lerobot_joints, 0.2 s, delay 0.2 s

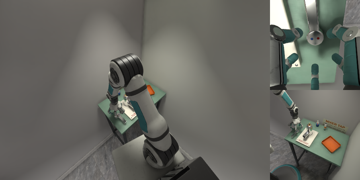R joints -12 35 118 0 27 -36, 504 96 84, 0 -1 -100, 66 75 0, 81, tips 0 -51 147, 47 -15 147, 28 38 146, -27 38 146, -45 -15 147. Torso joints 982. Base. Head -26 47. Camera 15 153 887, 61 -30 -74, -44 -90 0
{"j1.pos": -12.2, "j2.pos": 34.6, "j3.pos": 118.1, "j4.pos": -0.5, "j5.pos": 27.4, "j6.pos": -36.4, "grip.pos": 51, "thumb_x.pos": 0.0, "thumb_y.pos": -50.6, "thumb_z.pos": 146.6, "index_x.pos": 46.9, "index_y.pos": -15.2, "index_z.pos": 146.7, "middle_x.pos": 27.8, "middle_y.pos": 38.5, "middle_z.pos": 146.2, "ring_x.pos": -27.5, "ring_y.pos": 37.9, "ring_z.pos": 146.3, "little_x.pos": -45.0, "little_y.pos": -14.7, "little_z.pos": 146.8, "t1.pos": 981.7, "forward.pos": 0.0, "left.pos": 0.0, "turn_left.pos": 0.0, "pan.pos": -26.3, "tilt.pos": 47.3}

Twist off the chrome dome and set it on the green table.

{"j1.pos": -11.6, "j2.pos": 21.8, "j3.pos": 118.7, "j4.pos": -0.5, "j5.pos": 39.4, "j6.pos": -12.5, "grip.pos": 50, "thumb_x.pos": 0.0, "thumb_y.pos": -47.6, "thumb_z.pos": 146.6, "index_x.pos": 45.3, "index_y.pos": -14.3, "index_z.pos": 146.6, "middle_x.pos": 28.2, "middle_y.pos": 39.1, "middle_z.pos": 146.3, "ring_x.pos": -27.9, "ring_y.pos": 38.5, "ring_z.pos": 146.4, "little_x.pos": -45.9, "little_y.pos": -14.3, "little_z.pos": 146.8, "t1.pos": 981.6, "forward.pos": -0.1, "left.pos": 0.1, "turn_left.pos": 0.0, "pan.pos": -26.2, "tilt.pos": 47.3}
